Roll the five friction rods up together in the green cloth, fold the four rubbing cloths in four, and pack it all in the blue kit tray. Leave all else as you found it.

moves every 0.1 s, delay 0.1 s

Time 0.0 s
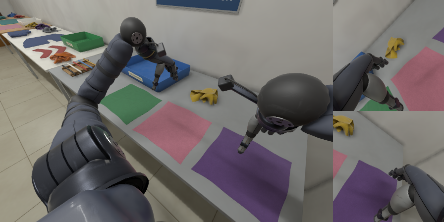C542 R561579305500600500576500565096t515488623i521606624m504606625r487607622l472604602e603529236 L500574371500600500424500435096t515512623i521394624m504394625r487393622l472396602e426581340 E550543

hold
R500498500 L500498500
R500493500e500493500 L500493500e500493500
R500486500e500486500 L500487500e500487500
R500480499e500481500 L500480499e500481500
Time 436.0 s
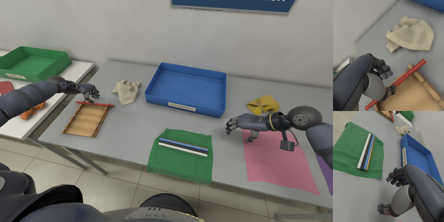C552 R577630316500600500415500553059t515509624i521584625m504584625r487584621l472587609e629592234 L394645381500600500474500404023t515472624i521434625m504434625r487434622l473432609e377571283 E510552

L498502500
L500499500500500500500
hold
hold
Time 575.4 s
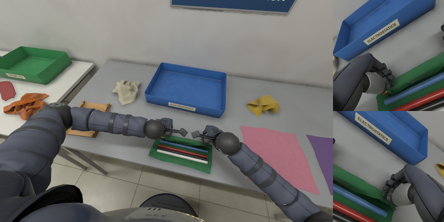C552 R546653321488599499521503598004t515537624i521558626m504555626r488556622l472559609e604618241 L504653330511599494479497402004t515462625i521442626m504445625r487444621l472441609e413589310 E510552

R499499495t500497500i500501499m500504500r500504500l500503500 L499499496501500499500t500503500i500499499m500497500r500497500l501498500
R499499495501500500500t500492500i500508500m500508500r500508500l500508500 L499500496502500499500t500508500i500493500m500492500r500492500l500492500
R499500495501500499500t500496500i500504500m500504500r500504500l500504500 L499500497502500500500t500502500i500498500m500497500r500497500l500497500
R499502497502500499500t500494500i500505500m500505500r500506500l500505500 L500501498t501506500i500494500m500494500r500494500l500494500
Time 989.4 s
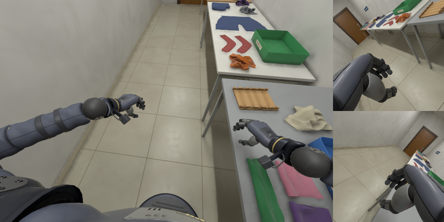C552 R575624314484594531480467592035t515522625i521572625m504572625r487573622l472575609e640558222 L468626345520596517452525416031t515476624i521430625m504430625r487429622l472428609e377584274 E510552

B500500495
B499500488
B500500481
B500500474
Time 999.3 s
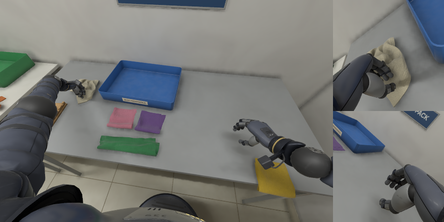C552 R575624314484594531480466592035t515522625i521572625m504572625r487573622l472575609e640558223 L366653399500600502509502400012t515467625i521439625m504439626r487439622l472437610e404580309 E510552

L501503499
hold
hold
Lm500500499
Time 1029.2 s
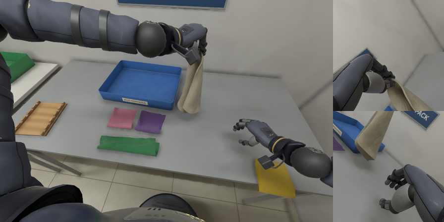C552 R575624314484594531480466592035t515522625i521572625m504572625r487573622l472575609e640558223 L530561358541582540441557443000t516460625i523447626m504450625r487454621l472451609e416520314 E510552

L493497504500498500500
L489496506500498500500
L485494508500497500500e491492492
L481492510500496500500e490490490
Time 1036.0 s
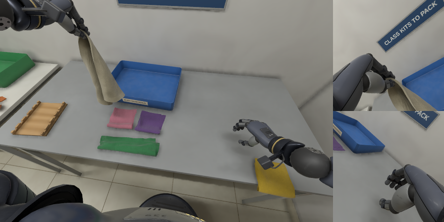C552 R575624314484594531480466592035t515522625i521572625m504572625r487573622l472575609e640558223 L435546361506587550488550414000t516460625i523447626m504449626r487454621l472451609e370553274 E510552

hold
hold
hold
hold
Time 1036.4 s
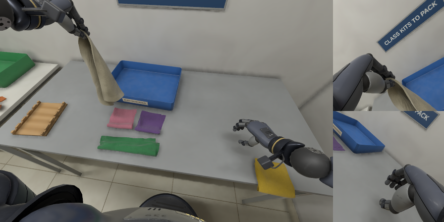C552 R575624314484594531480466592035t515522625i521572625m504572625r487573622l472575609e640558223 L435546361506587550488550414000t516460625i523447626m504449626r487454621l472451609e370553274 E510552

hold
hold
hold
hold
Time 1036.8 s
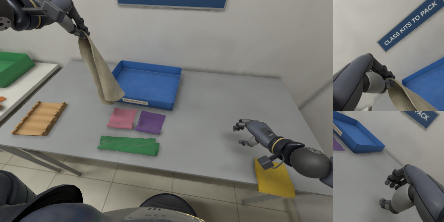C552 R575624314484594531480466592035t515522625i521572625m504572625r487573622l472575609e640558223 L435546361506587550488550414000t516460625i523447626m504449626r487454621l472451609e370553274 E510552

hold
hold
hold
hold
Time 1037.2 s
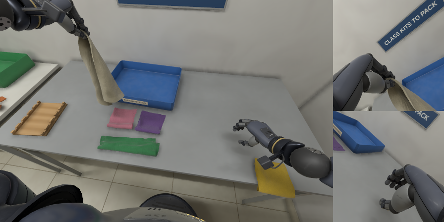C552 R575624314484594531480466592035t515522625i521572625m504572625r487573622l472575609e640558223 L435546361506587550488550414000t516460625i523447626m504449626r487454621l472451609e370553274 E510552

hold
hold
hold
hold
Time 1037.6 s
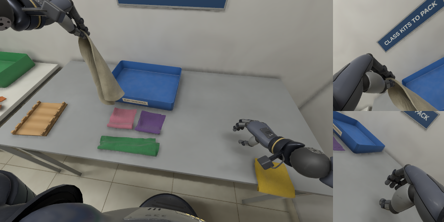C552 R575624314484594531480466592035t515522625i521572625m504572625r487573622l472575609e640558223 L435546361506587550488550414000t516460625i523447626m504449626r487454621l472451609e370553274 E510552

hold
hold
hold
hold
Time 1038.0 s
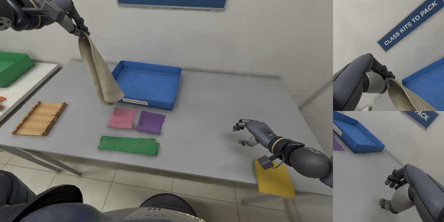C552 R575624314484594531480466592035t515522625i521572625m504572625r487573622l472575609e640558223 L435546361506587550488550414000t516460625i523447626m504449626r487454621l472451609e370553274 E510552

hold
hold
hold
hold
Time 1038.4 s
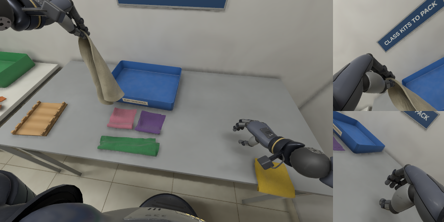C552 R575624314484594531480466592035t515522625i521572625m504572625r487573622l472575609e640558223 L435546361506587550488550414000t516460625i523447626m504449626r487454621l472451609e370553274 E510552

hold
hold
hold
hold
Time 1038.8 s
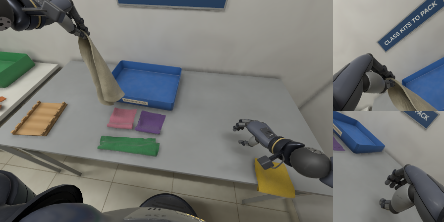C552 R575624314484594531480466592035t515522625i521572625m504572625r487573622l472575609e640558223 L435546361506587550488550414000t516460625i523447626m504449626r487454621l472451609e370553274 E510552

hold
hold
hold
hold
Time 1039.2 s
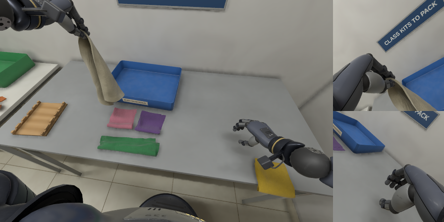C552 R575624314484594531480466592035t515522625i521572625m504572625r487573622l472575609e640558223 L435546361506587550488550414000t516460625i523447626m504449626r487454621l472451609e370553274 E510552

hold
hold
hold
hold
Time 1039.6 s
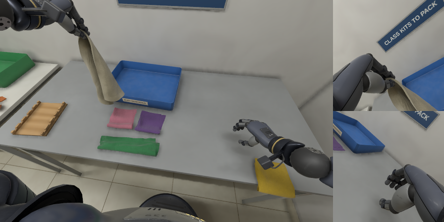C552 R575624314484594531480466592035t515522625i521572625m504572625r487573622l472575609e640558223 L435546361506587550488550414000t516460625i523447626m504449626r487454621l472451609e370553274 E510552

hold
hold
hold
hold
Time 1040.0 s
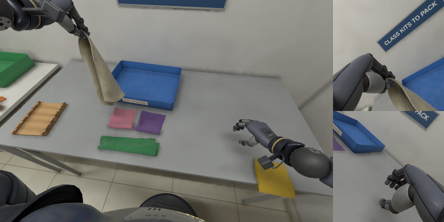C552 R575624314484594531480466592035t515522625i521572625m504572625r487573622l472575609e640558223 L435546361506587550488550414000t516460625i523447626m504449626r487454621l472451609e370553274 E510552

hold
hold
hold
hold
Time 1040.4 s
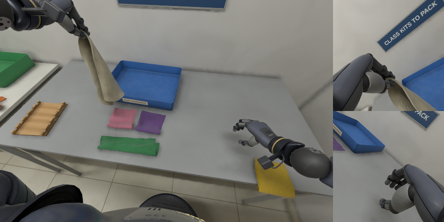C552 R575624314484594531480466592035t515522625i521572625m504572625r487573622l472575609e640558223 L435546361506587550488550414000t516460625i523447626m504449626r487454621l472451609e370553274 E510552

hold
hold
hold
hold
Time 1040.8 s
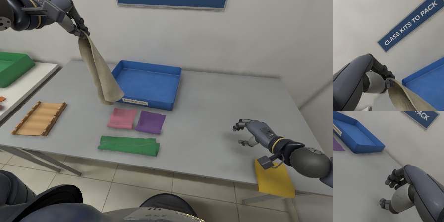C552 R575624314484594531480466592035t515522625i521572625m504572625r487573622l472575609e640558223 L435546361506587550488550414000t516460625i523447626m504449626r487454621l472451609e370553274 E510552

hold
hold
hold
R498500500500501503500m500499500r500499500l500499500 L507499501499498499500
R496499501499503506500t500501500i500499500 L515500502497496499500
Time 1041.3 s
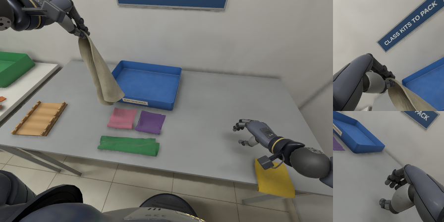C552 R575624314484594531480466592035t515522625i521572625m504572625r487573622l472575609e640558223 L435546362506587550489550414000t516460625i523447626m504449626r487454621l472451609e370554276 E510552

R495499501498504509500 L522501504496494499500
R494499502498505511500t500502500i499500500l500499500 L526501506496492499500
R493499502499506512500t500501500i500499500 L528501505495492499500
R492499501499506512500m500499500r500499500 L528501504495492498500
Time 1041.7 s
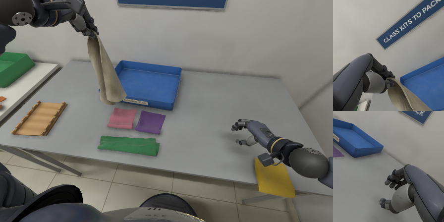C552 R572624315473591530491466594033t515523625i521571625m504571625r487572622l472574609e640559224 L444547363504589545498545411000t516460625i523447626m504449626r487454621l472451609e380556293 E510552

R492499500498505512500 L527501504496491498500
R492499501498505512500 L526501504496491499500
R492499501499506512500 L526502504495492499500
R492500501499506512500l500499500 L526502503495492498500e531492525
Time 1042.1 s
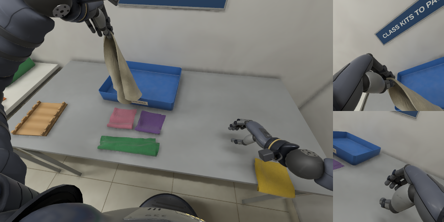C552 R568623315459586531505468595032t515523625i521570625m504571625r488571622l472573609e640560225 L456548365501592539511538408000t516460625i523447626m504449626r487454621l472451609e394555307 E510552

R492500501498506512500 L525502502495491498500e527487521
R492499501498505511500t500502500r500499500 L524501501495491499500e526483518
R492499500499505511500t500501500i500499500m500499500 L523502501495492499500e525482515
R492500501499506512500t500502500i499500500m500500501l500499500 L522502501496492498500e523482512
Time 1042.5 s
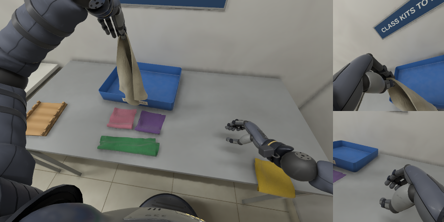C552 R564623316447579533518473594031t515524625i521570625m504570625r488570622l472573609e639563226 L467549366499595531524531408000t516460625i523447626m504449626r487454621l472451609e405549315 E510552

R492501501498506512500t500500499i500499500m500499500 L521502500496492498500e522482510
R492501501499506511500 L520502499495492498500e523481509
R491501500501507510500t500499500 L520502498496492498500e518480506
R491501500503509508500 L519502497498493498500e517479504
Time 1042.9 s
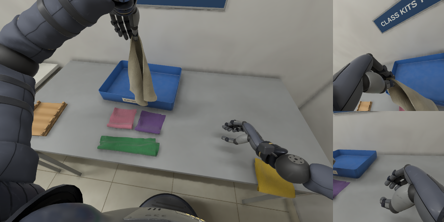C552 R560623316438569537531479593030t515524624i521569625m504570625r488570622l472572609e639566228 L476550365498597525536524410000t516460625i523447626m504449626r487454621l472451609e414541319 E510552

R491501500504511507500 L518502497499493498500e516481503
R490501500504511507500 L518502497498493497500e516481502
R490501500504510507500 L518503497498494497500e518483502
R491500500504510507500 L518503497498494498500e518485502
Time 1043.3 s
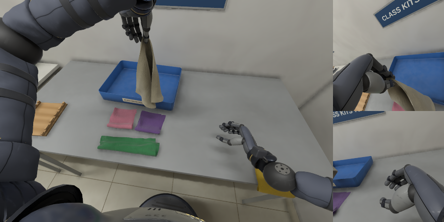C552 R556623317437560550548478585030t515524624i521569625m504569625r488570622l472572609e637574232 L484551364499598522546520414000t516460625i522447626m504449626r487454621l472451609e421533320 E510552

R491500500504511507500 L518503498498494498500e518485501
R490501500504511507500 L518503497498493497500e518486501
R490501500505510507500 L517503497498493497500e518488501
R490501500505510507500 L517503497498493497500e518488500
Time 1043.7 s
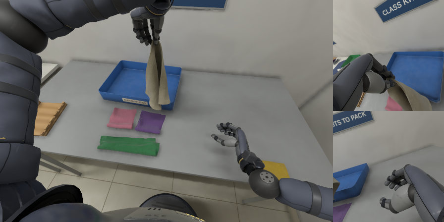C552 R552623317440549563563479575030t515524624i521569625m504569625r488570622l472572609e633584236 L492553363500598519556516418000t516460625i522447626m504449626r487454621l472451609e429527321 E510552

R490502500504511507500 L516504498498494498500e518488499
R490502501504511507500 L516504498499494498500e518487498
R490501501504510507500 L516504497499493497500e518486497
R490501501504510506500 L515503497498493497500e518487497
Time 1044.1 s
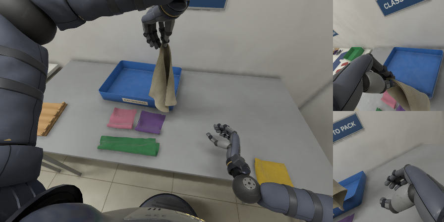C552 R548623318447539575576482563030t515524624i521569625m504569625r488570622l472572609e626596240 L499555362502599517564512424000t516460625i522447626m504449626r487454621l472451609e437521320 E510552

R490501500504510506500 L515503498498494498500e518488497
R490501501504510507500 L514504498498494498500e518489496
R490501501504511507500 L514504498498493497500e517489495
R489501501504511507500 L513504498499493497500e517489495
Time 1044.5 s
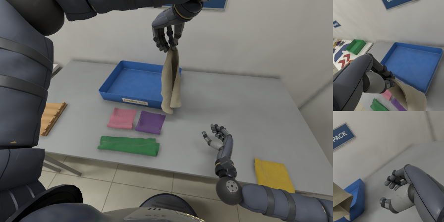C552 R544623319456529585586487549030t515524624i521569625m504569625r488570622l472572609e617607243 L506556361504599514572507430000t516460625i522447626m504449626r487454621l472451609e445516319 E510552

R489501501504510507500e472527497 L513504498499493498500e517493496
R489501501504510507500e470528489 L513504497498494498500e517496498
R490501501504511507500e468527488 L512504497498494497500e516497498
R490501501504510507500e468525489 L511504498498493497500e514497497
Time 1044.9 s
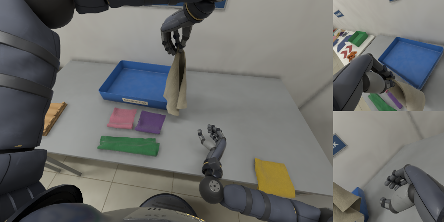C552 R540623319467520592594494534030t515524624i521569625m504569625r488570622l472572609e604619240 L512558360506599512578503438000t516460625i522447626m504449626r487454621l472451609e452514317 E510552

R492501501503508505500e474519490 L508504499499495498500e512498497
R495500501502505503500e482511493 L505502499499497499500e508497497
Re492505496 L502500500
hold
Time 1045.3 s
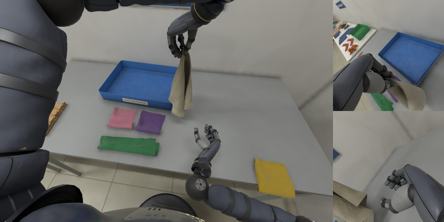C552 R537623320476514596597500524030t515524624i521569625m504569625r488570622l472572609e596624236 L515560360508599511583499444000t515460625i522447626m504449626r487454621l472451609e456513316 E510552

R500500500
hold
hold
hold
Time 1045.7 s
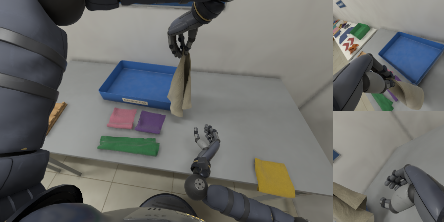C552 R537623320476514596597500524030t515524624i521569625m504569625r488570622l472572609e596624236 L515560360508599511582499443000t515460625i522447626m504449626r487454621l472451609e456513316 E510552

hold
hold
hold
hold
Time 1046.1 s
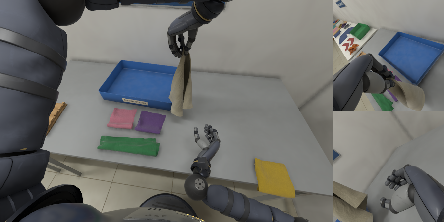C552 R537623320476514596597500524030t515524624i521569625m504569625r488570622l472572609e596624236 L515560360508599511582499443000t515460625i522447626m504449626r487454621l472451609e456513316 E510552

hold
hold
hold
hold
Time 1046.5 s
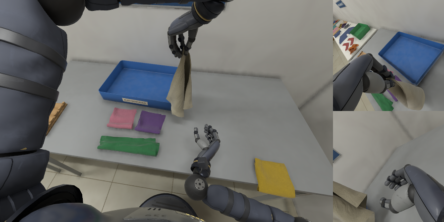C552 R537623320476514596597500524030t515524624i521569625m504569625r488570622l472572609e596624236 L515560360508599511582499443000t515460625i522447626m504449626r487454621l472451609e456513316 E510552

hold
hold
hold
hold
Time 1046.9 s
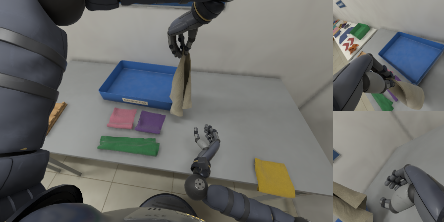C552 R537623320476514596597500524030t515524624i521569625m504569625r488570622l472572609e596624236 L515560360508599511582499443000t515460625i522447626m504449626r487454621l472451609e456513316 E510552

hold
hold
hold
hold
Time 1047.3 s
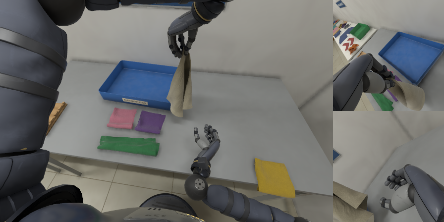C552 R537623320476514596597500524030t515524624i521569625m504569625r488570622l472572609e596624236 L515560360508599511582499443000t515460625i522447626m504449626r487454621l472451609e456513316 E510552

hold
hold
hold
hold
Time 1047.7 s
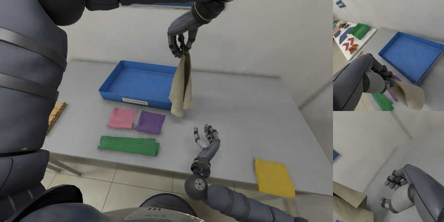C552 R537623320476514596597500524030t515524624i521569625m504569625r488570622l472572609e596624236 L515560360508599511582499443000t515460625i522447626m504449626r487454621l472451609e456513316 E510552

hold
hold
hold
hold
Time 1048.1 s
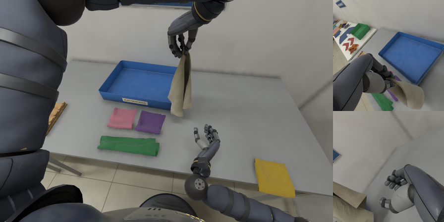C552 R537623320476514596597500524030t515524624i521569625m504569625r488570622l472572609e596624236 L515560360508599511582499443000t515460625i522447626m504449626r487454621l472451609e456513316 E510552

hold
hold
hold
hold
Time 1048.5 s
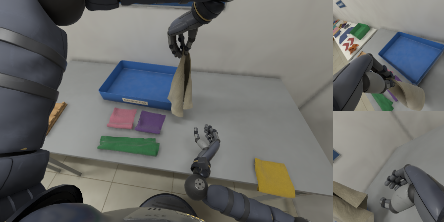C552 R537623320476514596597500524030t515524624i521569625m504569625r488570622l472572609e596624236 L515560360508599511582499443000t515460625i522447626m504449626r487454621l472451609e456513316 E510552

hold
hold
hold
hold
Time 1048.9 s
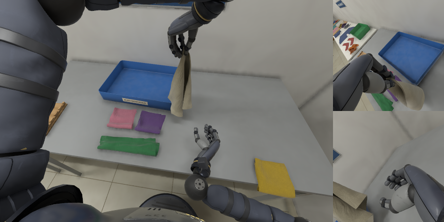C552 R537623320476514596597500524030t515524624i521569625m504569625r488570622l472572609e596624236 L515560360508599511582499443000t515460625i522447626m504449626r487454621l472451609e456513316 E510552

hold
hold
hold
hold
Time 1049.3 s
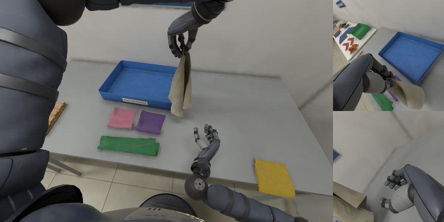C552 R537623320476514596597500524030t515524624i521569625m504569625r488570622l472572609e596624236 L515560360508599511582499443000t515460625i522447626m504449626r487454621l472451609e456513316 E510552

hold
hold
hold
hold
